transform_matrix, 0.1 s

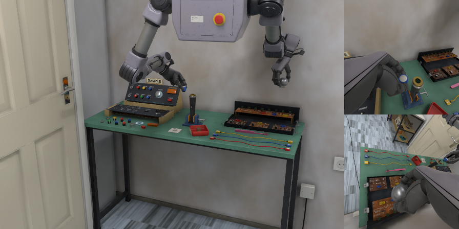R 574 -259 254, 18 -19 -97, -68 68 -26, 43, tips 14 17 124, 23 75 125, 5 74 125, -12 43 55, -28 40 51. L 428 266 218, -1 -57 -82, -100 2 0, 19, tips 15 -28 124, 22 -62 126, 5 -63 125, -12 -42 56, -28 -39 51. Base. Camera -1547 -402 744, 89 33 -31, 35 -94 -1
right matrix: -0.708 -0.683 0.179 0.574 -0.706 0.683 -0.186 -0.259 0.005 -0.257 -0.966 0.254; gripper: 0.043; thumb: 0.014 0.017 0.124; index: 0.023 0.075 0.125; middle: 0.005 0.074 0.125; ring: -0.012 0.043 0.055; little: -0.028 0.040 0.051
left matrix: -0.011 -1.000 -0.014 0.428 -0.820 0.017 -0.572 0.266 0.572 0.005 -0.820 0.218; gripper: 0.019; thumb: 0.015 -0.028 0.124; index: 0.022 -0.062 0.126; middle: 0.005 -0.063 0.125; ring: -0.012 -0.042 0.056; little: -0.028 -0.039 0.051
base: 0.000 0.000 0.000

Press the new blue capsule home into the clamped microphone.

right matrix: -0.708 -0.683 0.179 0.574 -0.706 0.683 -0.185 -0.259 0.005 -0.257 -0.966 0.254; gripper: 0.028; thumb: 0.016 0.035 0.121; index: 0.023 0.067 0.124; middle: 0.005 0.066 0.123; ring: -0.012 0.042 0.056; little: -0.027 0.039 0.052
left matrix: -0.014 -1.000 -0.011 0.428 -0.822 0.018 -0.570 0.258 0.570 0.001 -0.822 0.218; gripper: 0.005; thumb: 0.019 -0.056 0.114; index: 0.021 -0.046 0.120; middle: 0.005 -0.051 0.120; little: -0.027 -0.039 0.052
